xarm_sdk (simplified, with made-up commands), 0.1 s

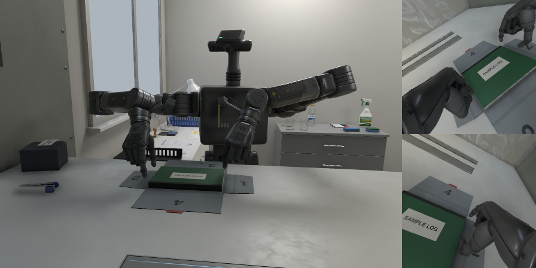R 471 -309 47, 4 23 -97, 98 -22 -1, 43, tips 15 9 118, 15 89 126, 6 44 74, -10 41 66, -21 39 60. L 443 -78 48, -8 -24 -97, -93 37 -1, 0, tips 21 -44 80, 18 -48 125, 6 -43 74, -10 -40 67, -22 -38 60. Camera 1375 -188 346, -98 3 -21, 3 100 0
right.set_servo_cartesian([471.4, -309.0, 47.4, -179.3, -13.6, 77.2])
right.set_gripper_position(379)
right.move_thumb(15.3, 8.6, 118.1)
right.move_index(14.9, 89.2, 125.8)
right.move_middle(6.0, 43.6, 74.2)
right.move_ring(-9.6, 40.6, 66.2)
right.move_little(-21.4, 38.9, 60.1)
left.set_servo_cartesian([442.8, -78.0, 48.4, -179.4, -14.7, -111.6])
left.set_gripper_position(0)
left.move_thumb(20.9, -43.9, 80.5)
left.move_index(17.7, -47.9, 124.6)
left.move_middle(6.0, -43.4, 74.5)
left.move_ring(-10.1, -40.0, 66.6)
left.move_little(-22.0, -38.3, 60.0)

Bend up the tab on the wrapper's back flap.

right.set_servo_cartesian([508.9, -302.2, 52.7, -179.5, -9.1, 78.7])
right.set_gripper_position(344)
right.move_thumb(15.3, 10.6, 115.1)
right.move_index(14.9, 84.2, 117.8)
right.move_middle(6.5, 43.8, 74.9)
right.move_ring(-9.6, 40.6, 66.1)
right.move_little(-21.7, 38.9, 60.8)
left.set_servo_cartesian([408.4, -85.6, 54.1, -179.1, -12.3, -127.7])
left.move_thumb(21.5, -43.8, 80.4)
left.move_index(17.3, -47.8, 124.0)
left.move_middle(5.7, -43.8, 74.5)
left.move_ring(-10.2, -40.1, 66.6)
left.move_little(-21.9, -38.3, 59.9)
